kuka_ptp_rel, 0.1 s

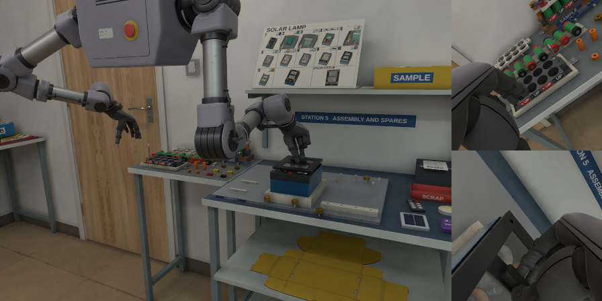R joints -18 6 121 -10 -65 -3, 375 -341 138, 2 -28 -96, 100 4 1, 8, tips 15 33 124, 21 56 125, 5 56 125, -12 43 55, -28 40 51. L joints -53 51 136 0 -46 51, 275 360 178, 0 0 -100, -100 0 0, 96, tips 15 12 123, 26 -105 124, 5 -106 125, -16 -106 122, -40 -102 103. Torso joints 569. Base. Camera -756 -679 451, 85 47 -23, 48 -88 -3

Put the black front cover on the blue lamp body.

R: PTP_REL {A1 -0.04, A2 0.10, A3 -0.48, A4 0.00, A5 0.52, A6 0.16}
R: GRIP(0.0)
L: PTP_REL {A1 0.12, A2 -0.20, A3 0.03, A4 0.13, A5 -0.09, A6 -0.28}
